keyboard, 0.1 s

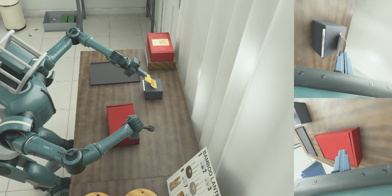R -40 1194 974, -10 82 56, 14 57 -81, 0. L 24 1187 1386, 80 60 -2, 60 -80 5, 0. Base. Camera 1341, 2 71 71, 100 -3 0

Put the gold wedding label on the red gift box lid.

L> a2 r14 s10 j1 x1
